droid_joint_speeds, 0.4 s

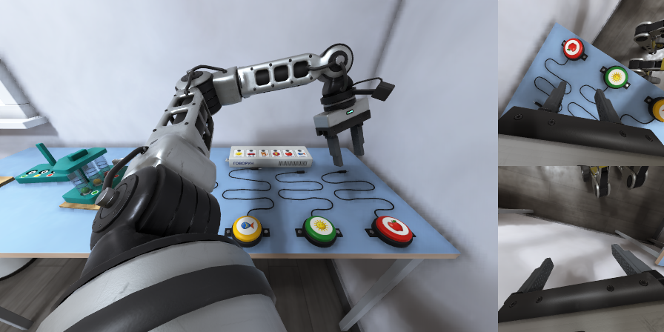R joints -10 124 33 108 -51 97 -146, 341 -316 263, 0 0 -100, 0 100 0, 110. L joints 127 68 -111 100 -64 79 -66, 454 293 191, 22 -35 -91, -97 6 -25, 54. Torso joints 238. Base. Head 64 33. Camera 79 80 392, 37 75 -54, 90 -44 0

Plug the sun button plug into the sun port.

[0.00, 0.00, 0.00, 0.00, 0.00, 0.00, 0.00, 0.00, -0.04, 0.36, -0.02, -0.02, -0.15, -0.07, 0.36, 0.59, 0.000, 0.000, 0.000, 0.000, 0.00, 0.00]
